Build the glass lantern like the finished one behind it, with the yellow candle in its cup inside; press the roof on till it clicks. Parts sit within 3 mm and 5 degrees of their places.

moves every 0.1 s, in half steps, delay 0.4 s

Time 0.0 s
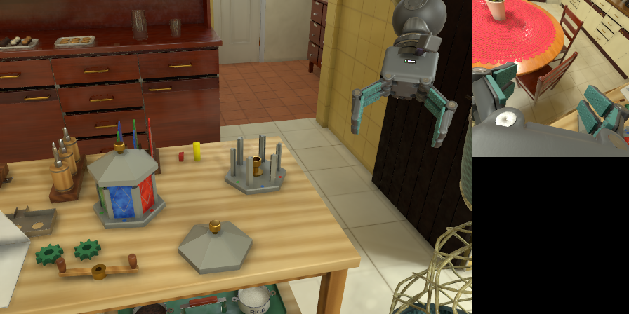C530 R564569389469562428408500539112e597472532

hold
B500500505
B500500518
R499500497 B500500535
B500500550
R500502496 B500500561
B500500566
B500500566
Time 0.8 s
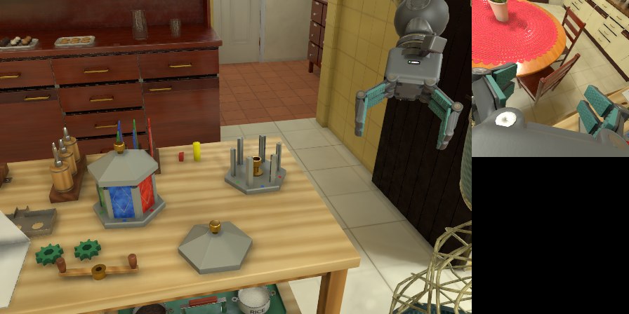C530 R565569385472562427407500536112e595472531

B500500561
B500500550
B500500535
R501498503 B500500518
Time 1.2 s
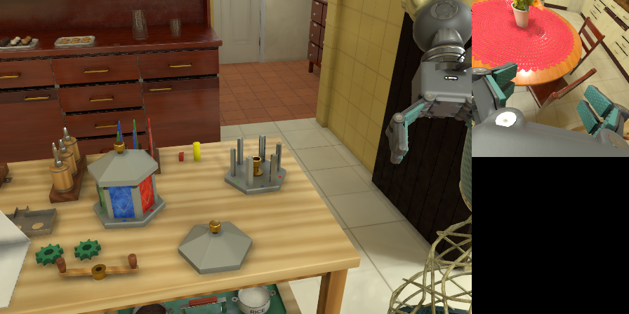C530 R576569365486563423402500519112e579472515

hold
R498498504
R499500502
hold
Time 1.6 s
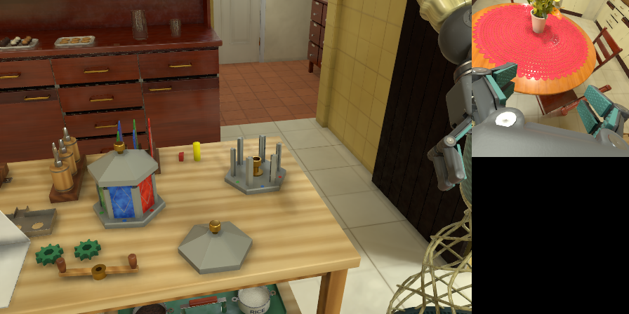C530 R585569353495563422400500506112e567472499

hold
hold
R491502514502500501500
R480506528503500503500
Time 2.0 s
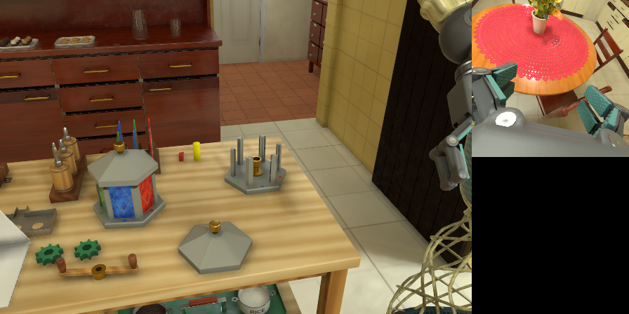C530 R585569353496562422400500505112e567472498

R468508549504498506500
R455512569505496509496
R447514581507496510500
R443518586508496510494
R440518587509494513500
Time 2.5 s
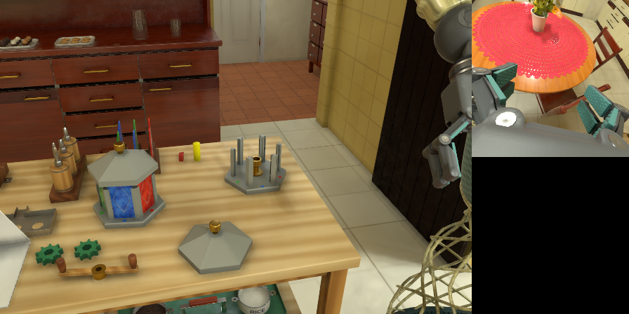C530 R583570355495563423400499505112e568471501

R439518589509494513500
R438518590510494511500
R441520590510494511496
R440520587512494512500
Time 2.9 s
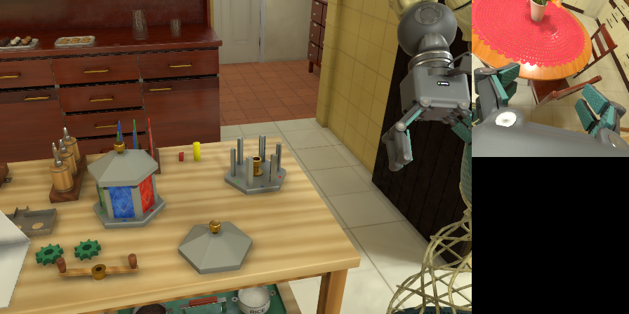C530 R573573372493566425400492502106e578464512

R439520589512496512500
R439518589512494512497
R439520589512494512495
R438522590512494512500
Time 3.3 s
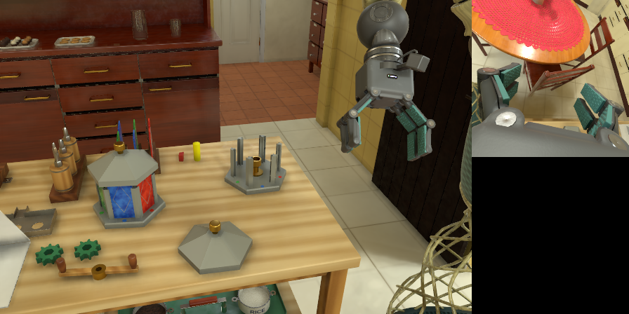C530 R560577391491569428402483496102e590457518

R439522589512492512500
R439520589512492512497
R439520589514492513495
R439522589514492513500
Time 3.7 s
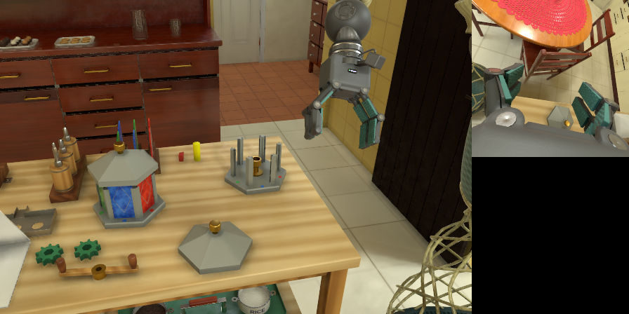C530 R547581410488573433404475490097e597453520

R439522589514492513497
R439522589514492513500
R439524589514490513497
R440524587516490514500
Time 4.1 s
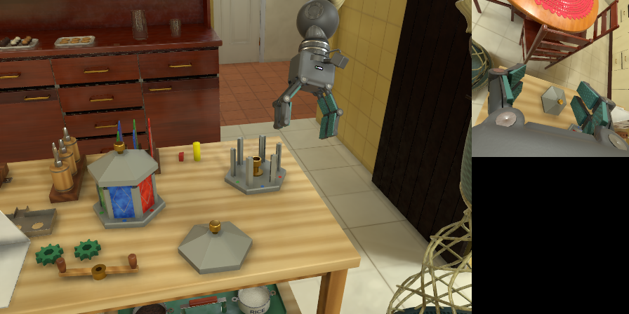C530 R534585429485577438407468482092e599453523

R439524589516490514497
R439522589516488514500
R439524589516488514497
R440524587518488513500
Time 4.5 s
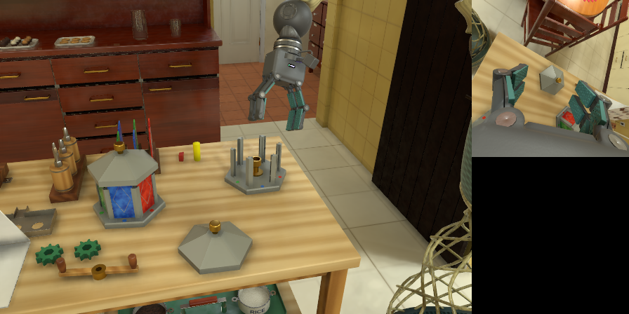C530 R521590449482581444412461472086e597454526

R440524587518488513496
R441524585520486514500
R440528587520486514497
R440528587522484515500
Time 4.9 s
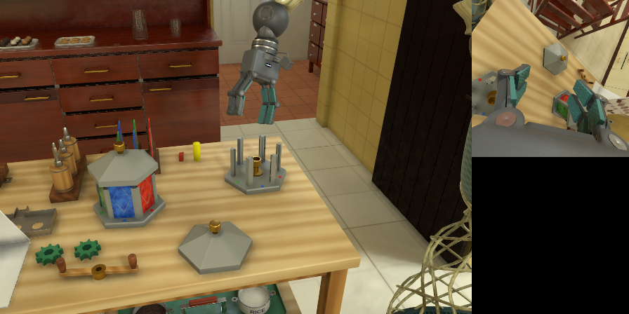C530 R508595468478584451419456460079e594458529

R440528587522484515495
R441528585524482515500
R443532586526480514494
R443534586531478514500
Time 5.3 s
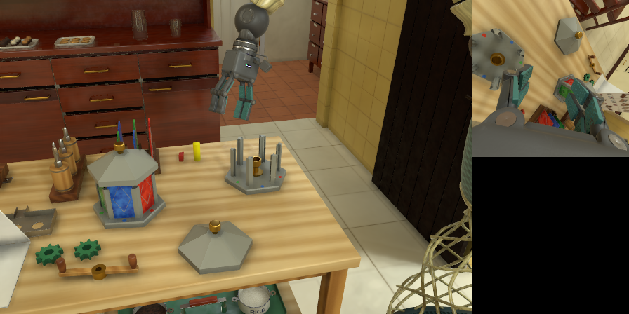C530 R495601487475588460429455446072e588462531

R442536583534474516492
R443540580539470516500
R447544577546466515492
R457546559551462513500
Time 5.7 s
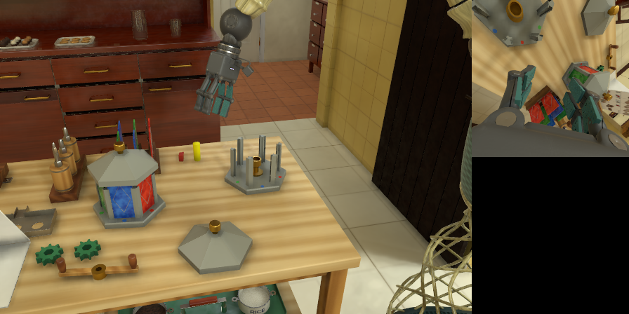C530 R483607506470591471442459430060e582468532

R471544535550462512500
R486546516534474507500
R496550505518488504500
R500548500
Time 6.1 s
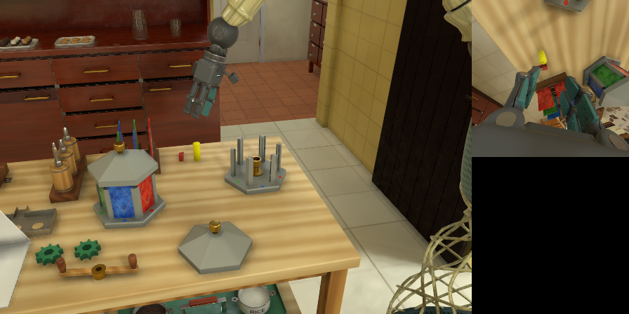C530 R472615522465593487460473412049e572475527

R499536497
R499516497
hold
hold
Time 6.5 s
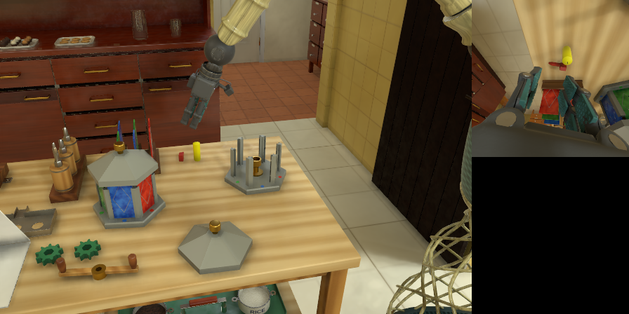C530 R467627530460592506482499402043e563480515

hold
hold
hold
hold
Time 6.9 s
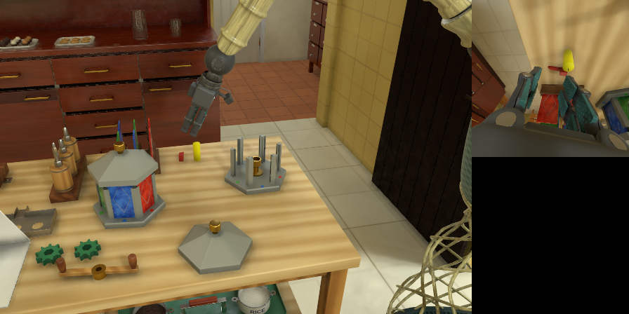C530 R467632529460591507483500402043e560483513

hold
R501502487
R503504475
R503518466
R503534466
R501546478
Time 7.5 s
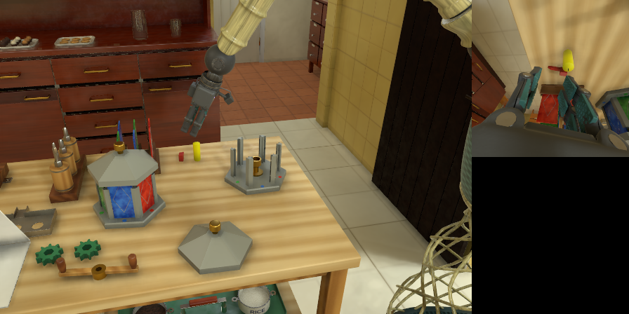C530 R467632529460591507482500402043e560483513

R499546493
R500536500
R500522500
R501510498
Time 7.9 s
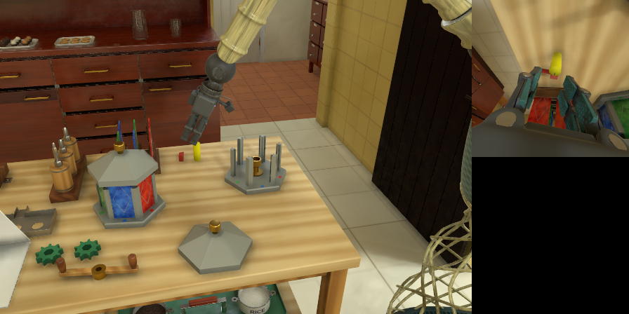C530 R467637523460591507482500402043e558485508

hold
hold
R500498500500500500474
hold
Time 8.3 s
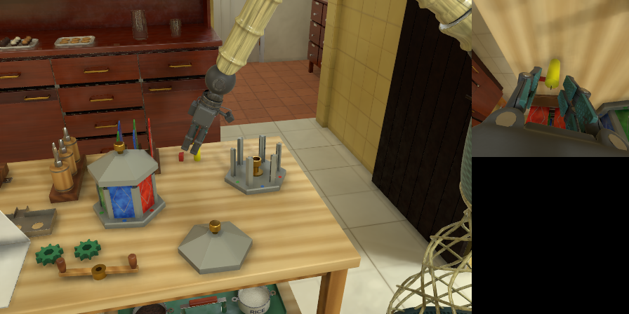C530 R467644523460591507482500402043e554490508

hold
hold
hold
hold
R501498498500500500495
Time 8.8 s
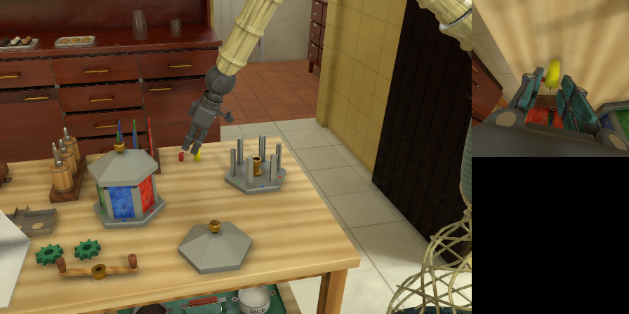C530 R467644523460591507482500402025e554490508

hold
hold
R500500500
hold
hold
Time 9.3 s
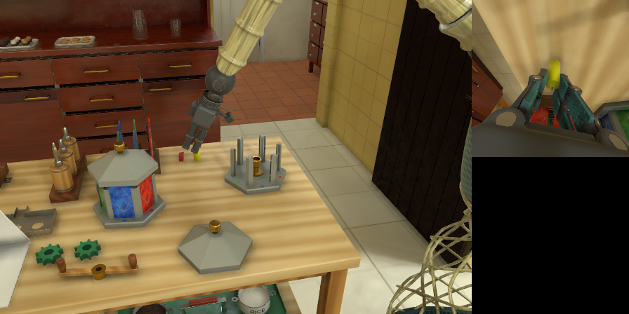C530 R467644523460591507482500402021e554490508

hold
hold
hold
R501498498
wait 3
R500486500
R501470498
R507444494500498500500
R516424490
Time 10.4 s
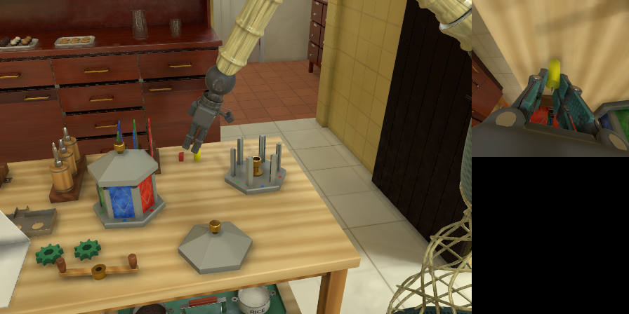C530 R467644522460591507482500402021e554490508

R533414480500498500500
R551420471500496500500
R566432462
R576440456501498498500
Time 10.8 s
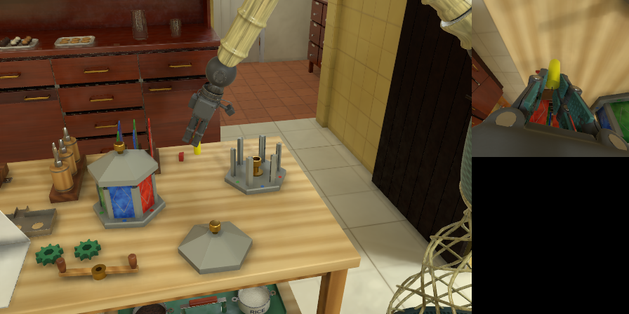C530 R468635522459591507483500401021e557486507

R579446453501498498500
R580448451
R580450451499496497500
R582454452
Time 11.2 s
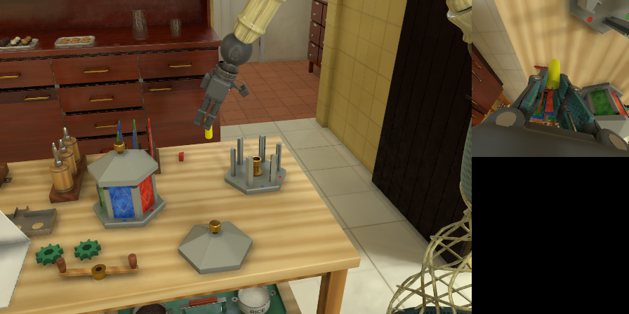C530 R480619515459591506485500401021e569470504

R584466451498496499500
R580486451500496500500
R559520463500496500500
R534550478499496497500
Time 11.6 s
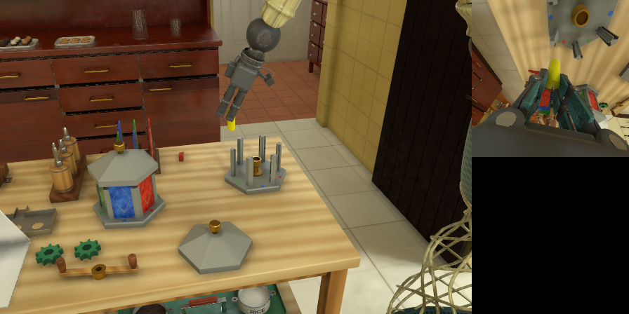C530 R495609506459591506487500401021e584457495

R512552492
R504536500
R503514499
hold
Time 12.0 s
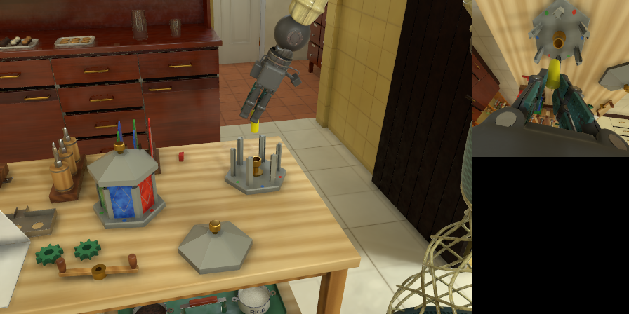C530 R512608496459591504490500400021e593450488

hold
hold
hold
hold
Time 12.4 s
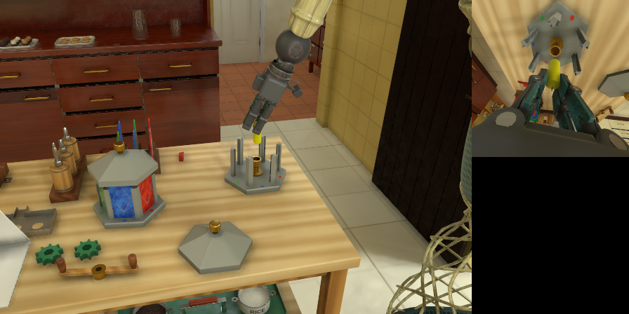C530 R513614496460591504491500400021e588454488

hold
hold
R501512503499500502500
R500526504497500501500
R499542506497500501500
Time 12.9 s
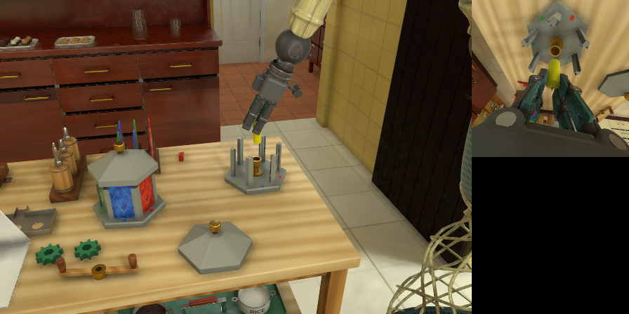C530 R513614496460591504491500400021e588454488

R499548506497500501500
R501544503
R503532499
R501522498
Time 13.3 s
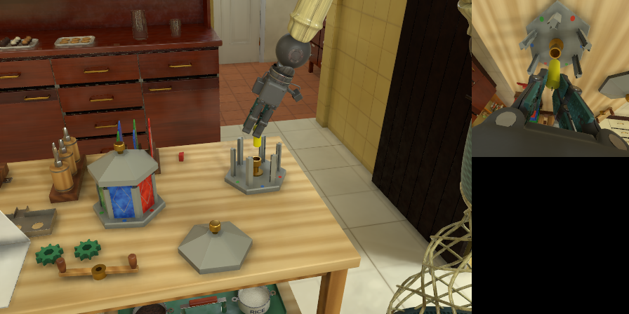C530 R513617496459591503491499400021e585455490

R501518498
R500518500
R500520500
R500520500
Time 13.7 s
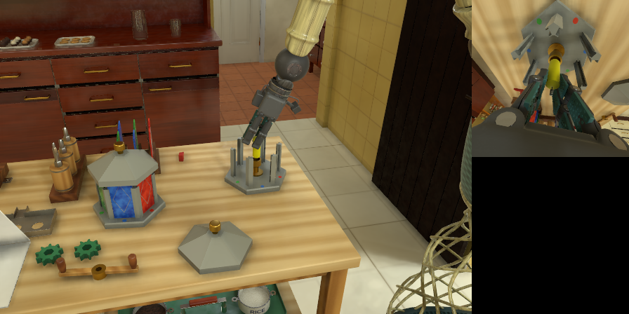C530 R513627497459591502491498400021e578461492

R500520500
hold
hold
R503502499
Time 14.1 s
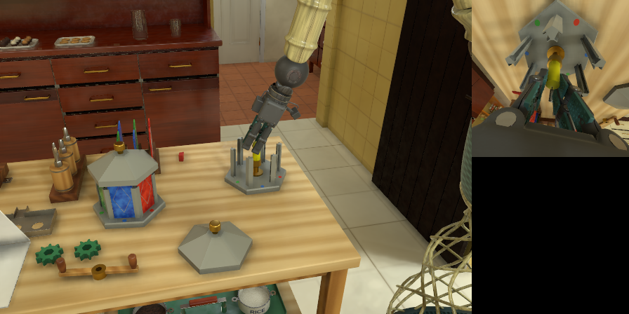C530 R513631497459591502491498400021e574464492

hold
R501502498499500497515
hold
R500502500500500500500
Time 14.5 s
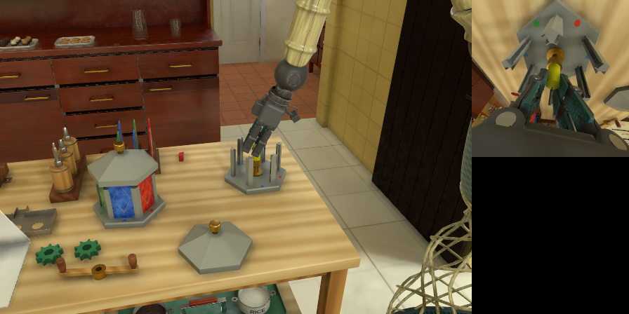C530 R513633497459591502491498400021e572466492

hold
hold
R500498500
hold
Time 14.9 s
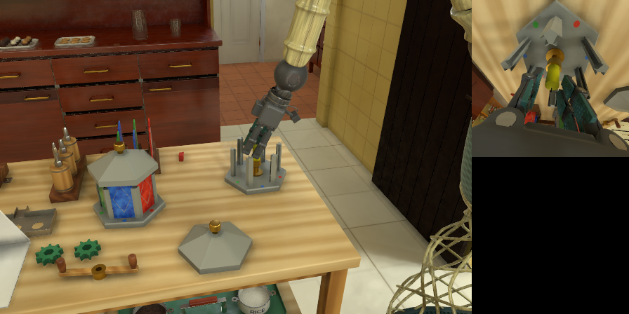C530 R513633497459591501491497400036e572466492

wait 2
R500486500
R500472500
R500452500500506500500
R496444500500512500500
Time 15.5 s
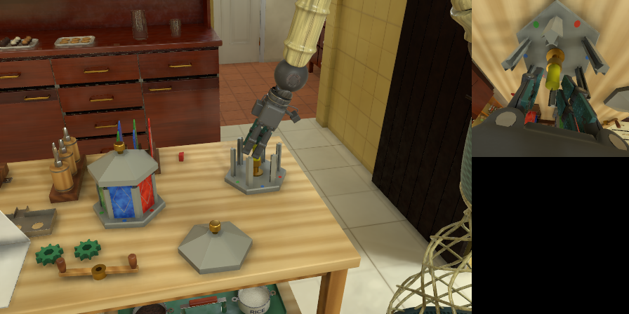C530 R513633497459591502491498400036e572466492

R475450502500522500500
R454466505500532500497
R427478510503536499500
R411484512503536499500
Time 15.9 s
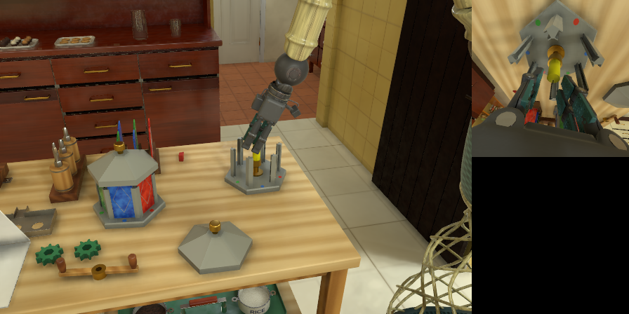C530 R513627497459591502489497401036e577462491

R406486512502536501500
R410490514502536501500
R413490513502536501500
R421492510502534501497e466550436
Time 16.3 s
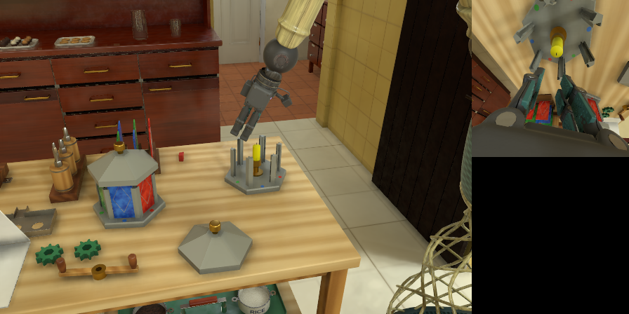C530 R503619499461591511468498405033e579460479

R451496506502520501500e479530473
Re494506508
Re501492527
Re502488529
